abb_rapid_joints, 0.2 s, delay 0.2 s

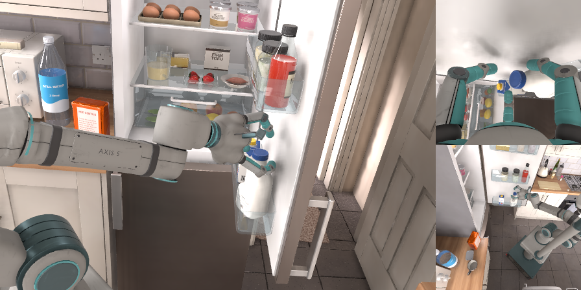R joints 9 -62 52 124 -107 -1 -73, 548 -64 252, 90 -14 -41, -40 6 -91, 75, tips 0 -36 178, 45 26 179, -47 27 179. Camera -177 -545 723, 66 57 -49, 69 -72 10
MoveAbsJ [9.4,-62.4,52.1,124.3,-106.8,-0.7,-73.4], vmax, fine, tool0;
g_MoveTo 75.0;
Set_thumb [0.0,-35.8,178.3];
Set_index [45.4,25.8,178.7];
Set_middle [-46.7,26.9,178.7];

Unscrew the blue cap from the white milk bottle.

MoveAbsJ [-6.1,-46.7,36.6,129.9,-95.5,26.8,-70.6], vmax, fine, tool0;
g_MoveTo 63.0;
Set_thumb [0.0,-40.8,178.3];
Set_index [35.3,20.5,178.7];
Set_middle [-35.3,19.9,178.7];
